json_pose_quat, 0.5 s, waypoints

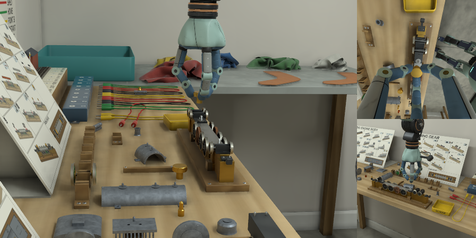R 409 25 117, 0 0 -100, -98 19 0, 19, tips 0 -18 146, 15 10 146, -15 9 146. Base. Camera 340 1053 304, 10 -97 -23, -99 -11 3
{"arm": {"position": [0.409, 0.025, 0.117], "rotation": [0.001, -0.635, 0.772, 0.000], "gripper": 0.019, "thumb": [0.000, -0.018, 0.146], "index": [0.015, 0.010, 0.146], "middle": [-0.015, 0.009, 0.146]}, "base": [0.000, 0.000, 0.000]}

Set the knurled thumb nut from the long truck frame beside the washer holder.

{"arm": {"position": [0.483, 0.049, 0.129], "rotation": [0.000, -0.357, 0.934, 0.000], "gripper": 0.005, "thumb": [0.000, -0.008, 0.142], "index": [0.003, 0.002, 0.140], "middle": [-0.003, 0.003, 0.140]}}
